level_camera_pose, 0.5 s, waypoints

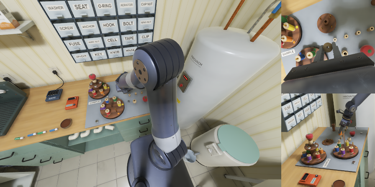R -120 571 488, -11 89 45, 97 0 24, 28. Base. Camera 700, 0 78 62, 100 -1 0
R470643372489589545597500524028 B500500500

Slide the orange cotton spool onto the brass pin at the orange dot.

R454643336488589544597500525000
